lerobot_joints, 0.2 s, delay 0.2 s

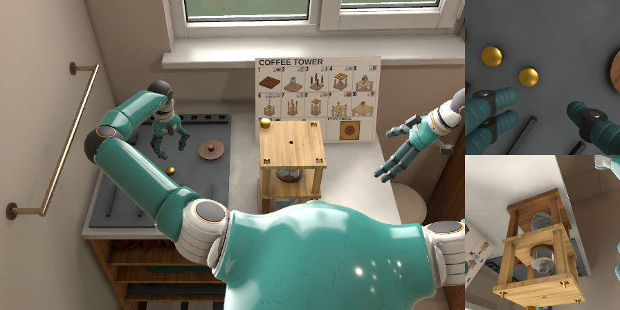R joints 61 86 -22 131 -61 76 79, 328 -171 1133, 14 53 -84, -97 24 0, 126, tips 0 -75 146, 12 74 147, -12 74 147. L joints 81 77 -84 78 -79 75 -40, 497 439 914, -1 -2 -100, 55 -84 1, 42, tips 0 30 146, 12 -29 147, -12 -29 147. Torso joints 485. Base. Camera -471 95 1971, 67 10 -74, 11 -99 -4
{"right_j1.pos": 61.0, "right_j2.pos": 86.3, "right_j3.pos": -21.6, "right_j4.pos": 130.7, "right_j5.pos": -61.2, "right_j6.pos": 75.9, "right_j7.pos": 78.6, "right_grip.pos": 100, "right_thumb_x.pos": 0.0, "right_thumb_y.pos": -74.9, "right_thumb_z.pos": 145.6, "right_index_x.pos": 11.5, "right_index_y.pos": 73.7, "right_index_z.pos": 146.7, "right_middle_x.pos": -11.5, "right_middle_y.pos": 73.7, "right_middle_z.pos": 146.7, "left_j1.pos": 80.5, "left_j2.pos": 77.1, "left_j3.pos": -83.8, "left_j4.pos": 78.0, "left_j5.pos": -78.7, "left_j6.pos": 75.3, "left_j7.pos": -40.2, "left_grip.pos": 33, "left_thumb_x.pos": 0.0, "left_thumb_y.pos": 30.3, "left_thumb_z.pos": 145.9, "left_index_x.pos": 11.5, "left_index_y.pos": -28.7, "left_index_z.pos": 146.7, "left_middle_x.pos": -11.5, "left_middle_y.pos": -28.9, "left_middle_z.pos": 146.8, "t1.pos": 485.2, "forward.pos": 0.0, "left.pos": 0.0, "turn_left.pos": 0.0}

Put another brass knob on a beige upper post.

{"right_j1.pos": 60.9, "right_j2.pos": 86.3, "right_j3.pos": -21.6, "right_j4.pos": 130.7, "right_j5.pos": -61.1, "right_j6.pos": 75.9, "right_j7.pos": 78.5, "right_grip.pos": 100, "right_thumb_x.pos": 0.0, "right_thumb_y.pos": -74.9, "right_thumb_z.pos": 145.6, "right_index_x.pos": 11.5, "right_index_y.pos": 73.6, "right_index_z.pos": 146.8, "right_middle_x.pos": -11.5, "right_middle_y.pos": 73.6, "right_middle_z.pos": 146.8, "left_j1.pos": 76.6, "left_j2.pos": 76.8, "left_j3.pos": -84.8, "left_j4.pos": 75.3, "left_j5.pos": -79.5, "left_j6.pos": 70.3, "left_j7.pos": -26.7, "left_grip.pos": 33, "left_thumb_x.pos": 0.0, "left_thumb_y.pos": 30.4, "left_thumb_z.pos": 145.9, "left_index_x.pos": 11.5, "left_index_y.pos": -28.9, "left_index_z.pos": 146.7, "left_middle_x.pos": -11.5, "left_middle_y.pos": -28.7, "left_middle_z.pos": 146.7, "t1.pos": 485.2, "forward.pos": 0.0, "left.pos": 0.0, "turn_left.pos": 0.0}
